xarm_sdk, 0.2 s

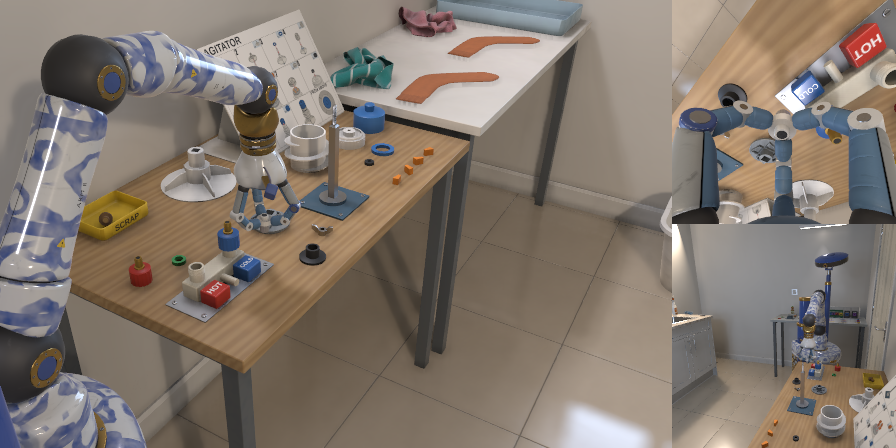R 441 -318 108, 1 -2 -100, 37 93 -2, 22, tips 0 -21 132, 16 8 132, -17 9 132. Base. Camera -594 -274 751, 84 -14 -53, -15 -99 2
arm.set_servo_cartesian([440.6, -317.9, 108.1, -179.1, 1.2, 158.0])
arm.set_gripper_position(132)
arm.move_thumb(0.0, -20.6, 131.6)
arm.move_index(15.6, 8.5, 131.7)
arm.move_middle(-16.6, 9.0, 131.7)
base.move(0.0, 0.0, 0.0)

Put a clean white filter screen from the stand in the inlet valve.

arm.set_servo_cartesian([421.0, -269.7, 121.4, -179.5, 0.5, 153.3])
arm.set_gripper_position(45)
arm.move_thumb(0.0, -17.1, 130.0)
arm.move_index(9.8, 5.3, 128.2)
arm.move_middle(-10.5, 6.3, 128.4)
base.move(0.1, 0.0, 0.0)
